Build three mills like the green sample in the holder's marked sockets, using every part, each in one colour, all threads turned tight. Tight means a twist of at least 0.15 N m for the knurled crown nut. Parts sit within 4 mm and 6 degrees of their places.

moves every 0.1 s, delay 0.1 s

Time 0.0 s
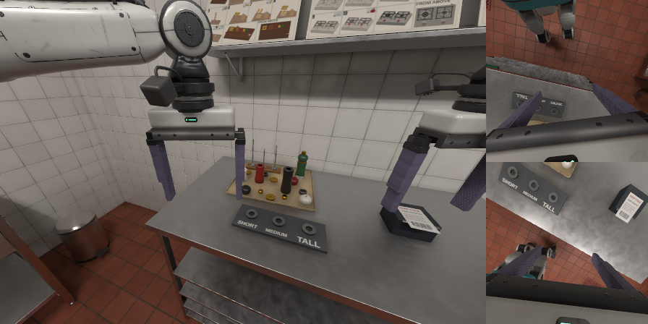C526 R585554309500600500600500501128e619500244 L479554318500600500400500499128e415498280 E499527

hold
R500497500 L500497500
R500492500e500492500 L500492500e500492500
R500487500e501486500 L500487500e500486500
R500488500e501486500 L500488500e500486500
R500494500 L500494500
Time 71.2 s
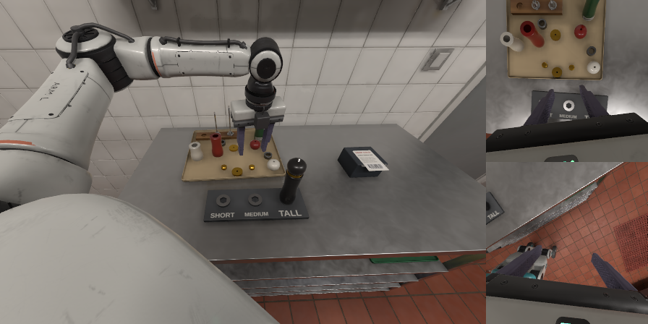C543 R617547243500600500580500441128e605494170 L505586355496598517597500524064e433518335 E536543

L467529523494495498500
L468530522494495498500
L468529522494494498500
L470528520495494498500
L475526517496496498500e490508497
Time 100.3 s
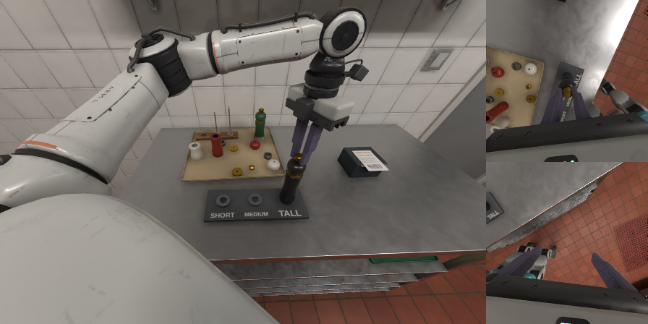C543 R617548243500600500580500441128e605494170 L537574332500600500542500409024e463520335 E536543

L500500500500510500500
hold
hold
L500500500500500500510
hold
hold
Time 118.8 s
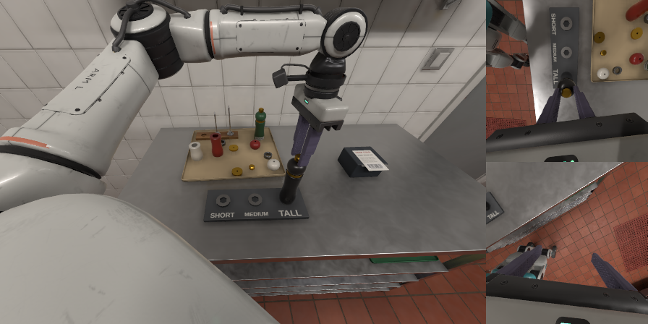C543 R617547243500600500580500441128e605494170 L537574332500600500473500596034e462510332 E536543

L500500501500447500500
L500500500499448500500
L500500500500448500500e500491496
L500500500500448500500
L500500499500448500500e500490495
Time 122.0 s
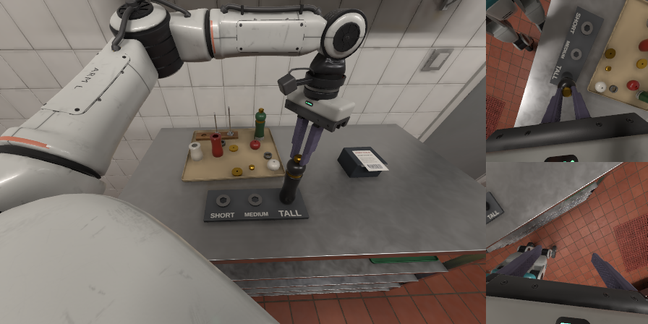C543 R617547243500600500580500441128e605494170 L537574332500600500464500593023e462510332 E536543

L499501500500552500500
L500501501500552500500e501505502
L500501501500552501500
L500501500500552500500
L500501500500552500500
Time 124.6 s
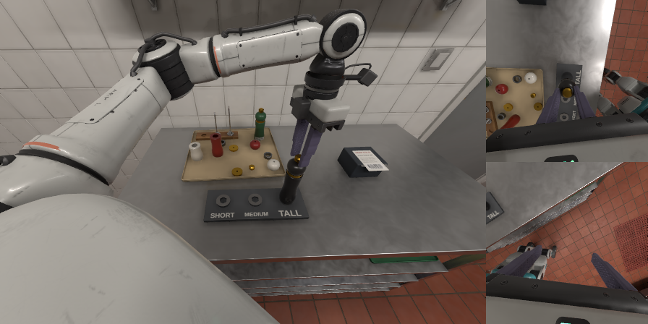C543 R617548243500600500580500441128e605494170 L537575332500600500524500403035e463521335 E536543

L499479501e500488497
L495468506501497499500e496482496
L490464514501494498500e490483497
L480479526501490496500
L472500536502487494500
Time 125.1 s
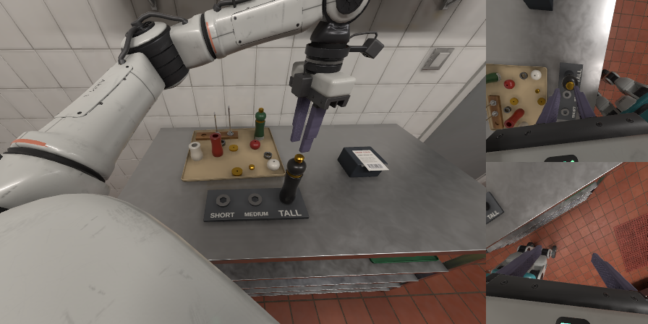C543 R617547243500600500580500441128e605494170 L535562335501600501528500404035e461514334 E536543

L469513541503485494500
L470517541503485494500
L470519540503485495500e462512501
L469519540503485495500e465511499
L469518540504485495500e466512497
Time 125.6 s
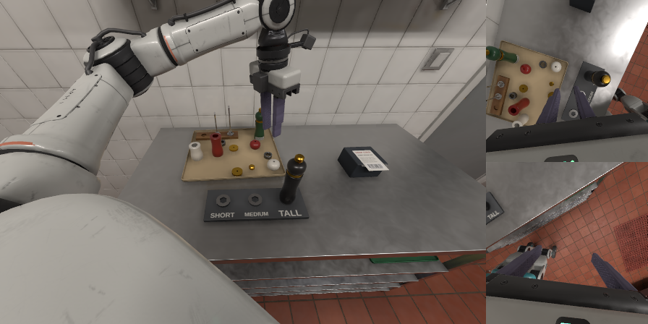C543 R617547243500600500580500441128e605494170 L519568357511599507553500415035e440521337 E536543

L469518540505485495500e469512496
L469518541505485496500e472512495
L469518541505485496500e476511495
L469518541505485496500e477512494
L468518541506485496500e480510494
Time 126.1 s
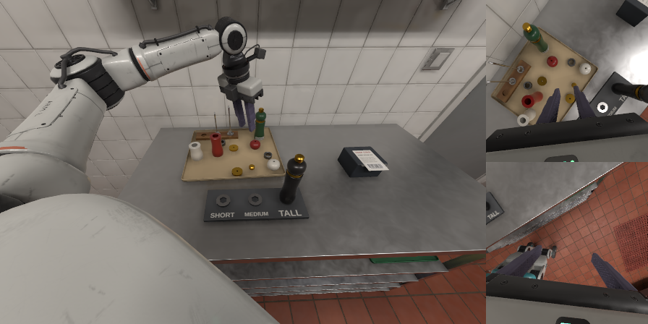C543 R617547243500600500580500441128e605494170 L502578379517597519575500434035e424527335 E536543

L468518541506485496500e484509495
L468517541506485497500e485508494
L468518541506485497500
L468518541507485497500
L467517541507485498500
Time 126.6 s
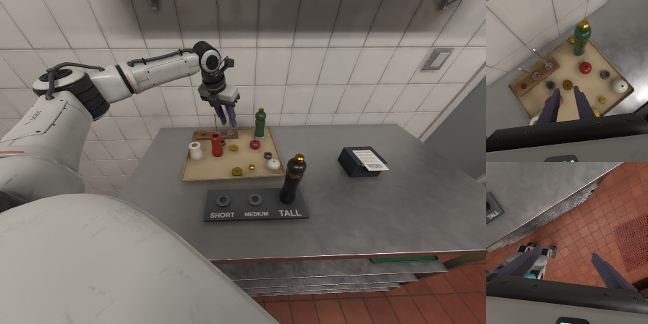C543 R617547243500600500580500441128e605494170 L484587402516593534591500458035e415532332 E536543

L467517541507485499500
L469517538507486499500
L473517534506487499500
L482516523504491499500
L491513512502496500500
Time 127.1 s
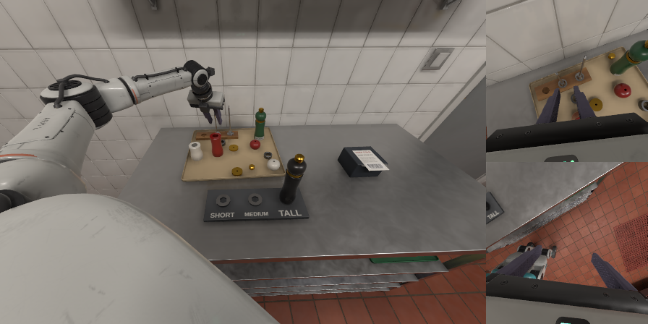C543 R617547243500600500580500441128e605494170 L467597424507588548599500484035e415537332 E536543

L497507504
L500502501501500500500
hold
hold
hold
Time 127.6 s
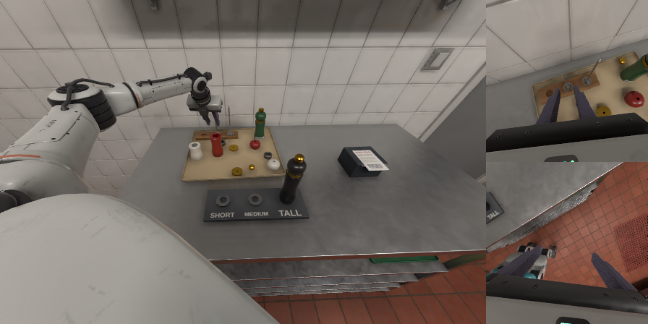C543 R617547243500600500580500441128e605494170 L465601427506587550599500488035e416538333 E536543

L501503505500500500495
L502507511
L503511514e516501507
L503512514
L502510512
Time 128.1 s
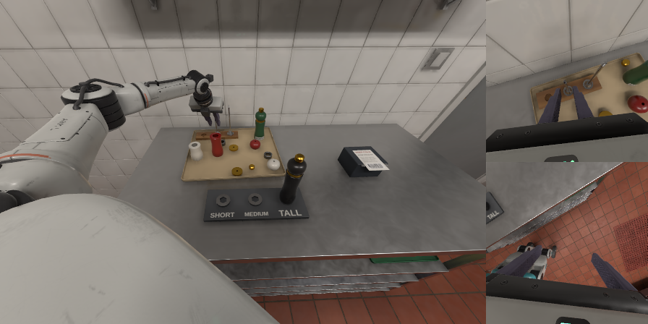C543 R617547243500600500580500441128e605493170 L465604432506587549599500488030e421539334 E536543

L500509508
L500505505
hold
hold
hold
L500500500500500500470
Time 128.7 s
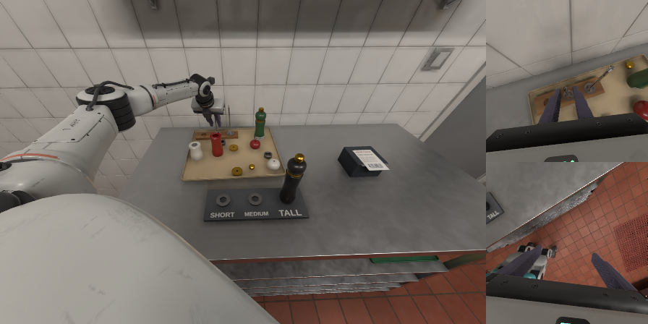C543 R617547243500600500580500441128e605493170 L466607435506587550599500488030e425540336 E536543

hold
hold
hold
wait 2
L500498500
L500490500
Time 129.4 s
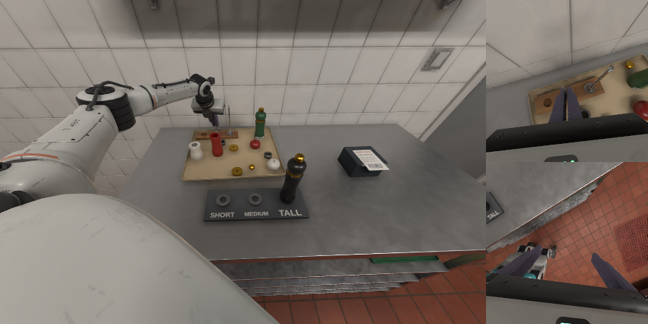C543 R617547243500600500580500441128e605493170 L466607435506587550599500488005e425540336 E536543

L500478500
L500464500
L500454499
L501449498500499500500
L502448495500498500500
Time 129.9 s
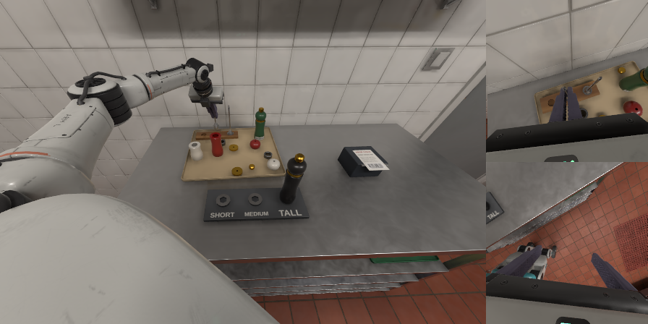C543 R617547243500600500580500441128e605493170 L466593434506587550599500488005e424535336 E536543

L505454484500495500500e495479497
L509465470500491500500
L511483459500488500500
L513499453499486500500
L514509450499485500500
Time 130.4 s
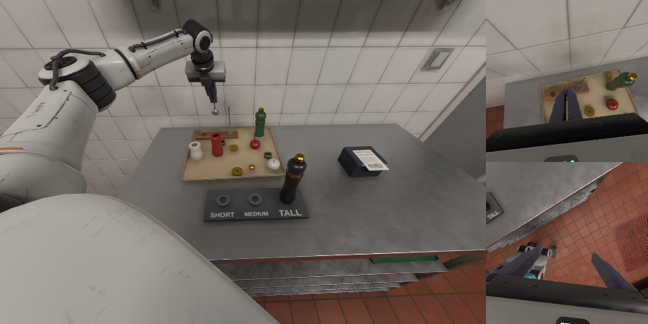C543 R617547243500600500580500441128e605493170 L469572422500586551600500500005e420527334 E536543

L515512449499485500500
L515513449499485500500
L515513449499485500500
L515513449499485500500
L515513449499484500500e513497505
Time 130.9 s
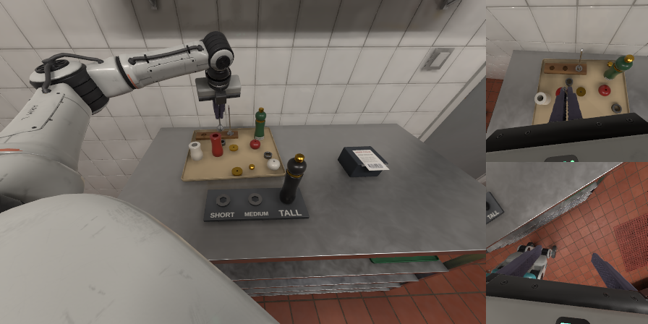C543 R617547243500600500580500441128e605493170 L477577395486586549596500528005e418528333 E536543

L515513449499484500500
L516513448499485500500
L516513448499485500500e524492506
L516513448499485500500e529481504
L515512447499485500500e532476502
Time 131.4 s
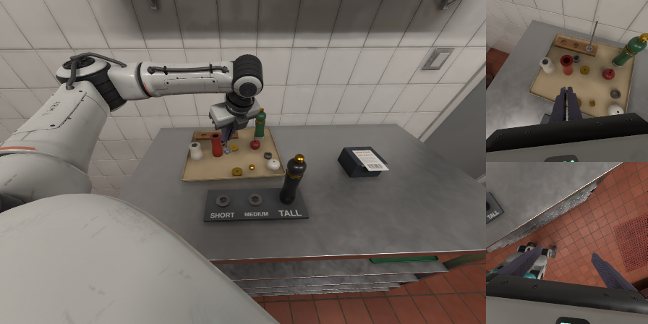C543 R617547243500600500580500441128e605494170 L485584367473586543584499554005e428526336 E536543

L515512448499485500500e534477501
L515513451499486500500e537475498
L513514456498487500500e536475495
L509513469499491500500e526486496
L505512483499495500500
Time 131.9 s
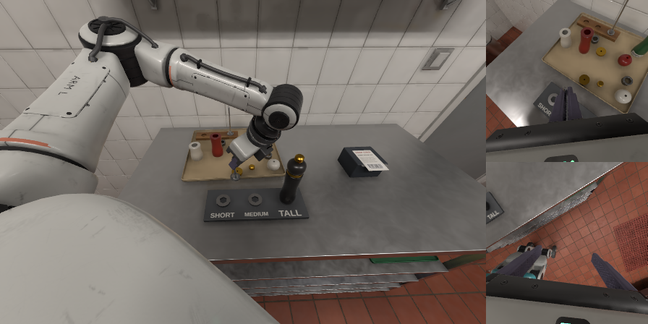C543 R617547243500600500580500441128e605494170 L492590341462586534567500574005e447513335 E536543

L501509493
hold
L501500500500500499500
hold
hold
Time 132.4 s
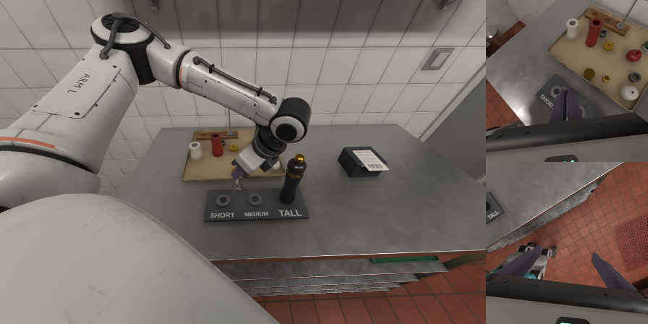C543 R617547243500600500580500441128e605494170 L493594336461587532564500577005e451513335 E536543

hold
hold
L494500498
L488501496
L485503494
L485505494
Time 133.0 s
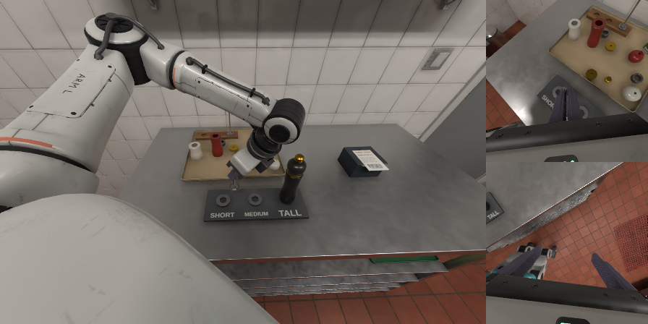C543 R617547243500600500580500441128e605494170 L490594335462587532564500577005e448513335 E536543

L486506495
L486507495
L487509495
L489510495500500501500
L492512497
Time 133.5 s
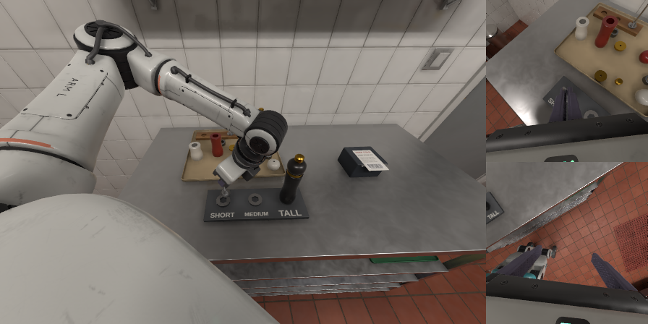C543 R617547243500600500580500441128e605494170 L483598332462587532564500577005e442515336 E536543

L496513498
L498510499
L500506500
L500505500
L500506499
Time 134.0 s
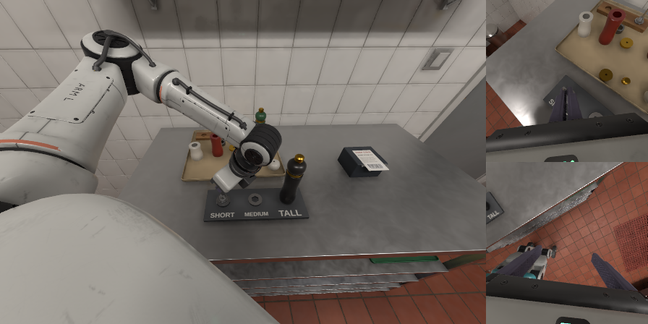C543 R617547243500600500580500441128e605494170 L481604332461586532564500577005e442518336 E536543

L500506500
L500505500e503499500
L500503500
hold
hold
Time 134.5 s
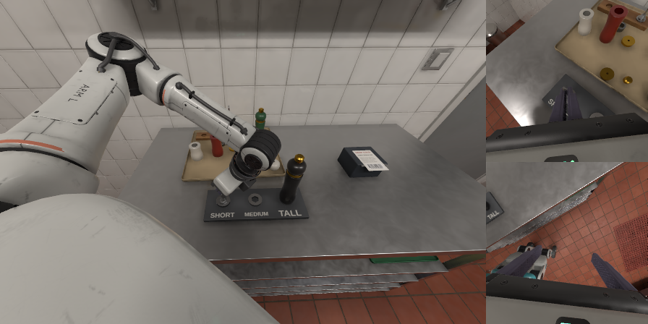C543 R617547243500600500580500441128e605494170 L481606332461586532564500577005e443519337 E536543

hold
L500501500500500500540
L500501500500500500540
L500502500499500499540
L500502500499500499540
L499500500500500500533
hold
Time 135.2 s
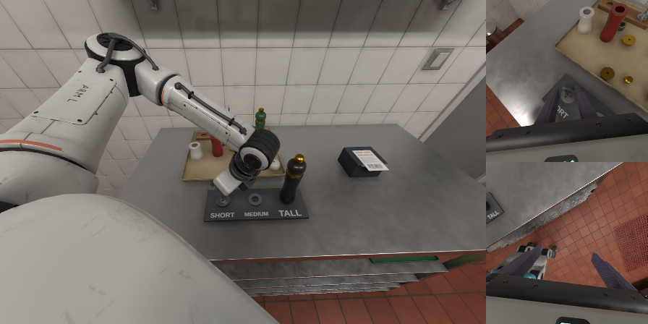C543 R617547243500600500580500441128e605494170 L481607331461587532564500577049e443519337 E536543

hold
hold
L500495501
L500486500
L500474501
L500462502
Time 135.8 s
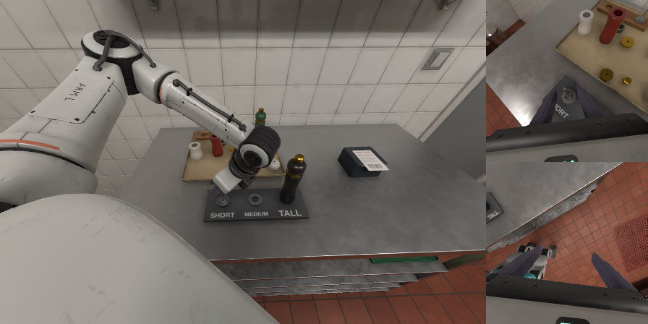C543 R617547243500600500580500441128e605494170 L481604332461587532564500577050e442518336 E536543

L499458510499503500500
L498461523499506499500
L496473536498509498500e470494492
L495488545497512497500e469503493
L495500550497514497500e472510495
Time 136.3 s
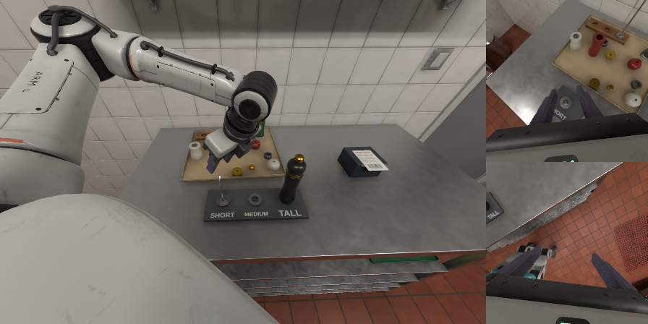C543 R617547243500600500580500441128e605494170 L480584341466588533570500571050e430511333 E536543

L495506551497514498500
L495508551497514498500
L495508551498515497500
L495508551498515497500
L495509550497514498500
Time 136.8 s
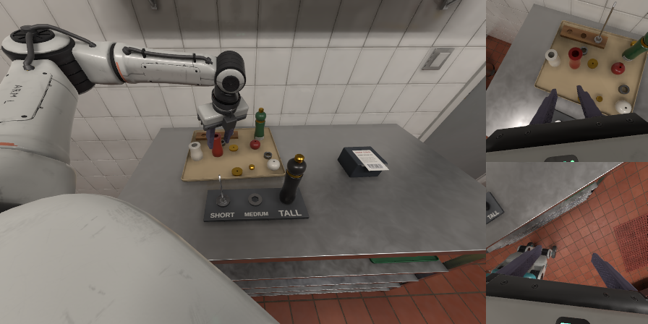C543 R617547243500600500580500441128e605494170 L477586369480592534586501551050e418518331 E536543

L496509550497514498500
L496509551497514498500e505504503
L495509551497514498500e511502505
L495509550497515499500
L496513547497514499500
